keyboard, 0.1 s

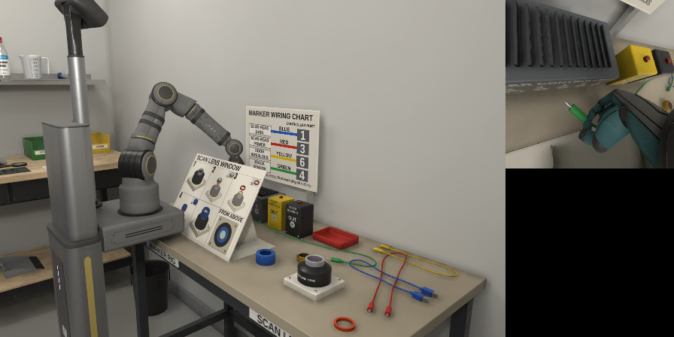R -71 449 1486, -49 87 10, 84 50 -22, 0, tips 15 32 90, 16 45 91, 6 38 53. Base. Camera 531, 0 21 98, 100 0 0

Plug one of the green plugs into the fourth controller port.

> a3 f4 w5 i1 e7
